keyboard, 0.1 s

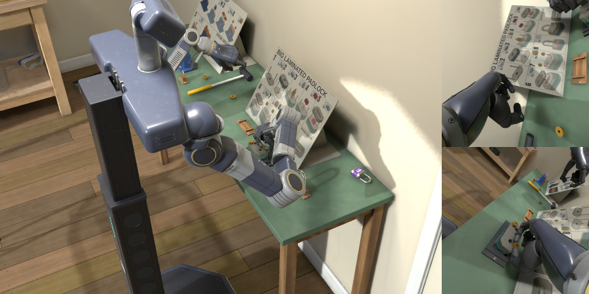R 95 1288 1512, 0 100 0, -51 0 86, 3, tips 16 34 107, 21 59 109, 6 45 70, -10 42 62, -22 40 56. L 6 1163 1858, 39 86 32, -89 25 39, 14, tips 17 -26 106, 17 -68 108, 7 -43 74, -10 -40 66, -22 -39 59. Base. Camera 1346, -3 64 77, 100 5 0

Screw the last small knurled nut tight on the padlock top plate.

R> x3
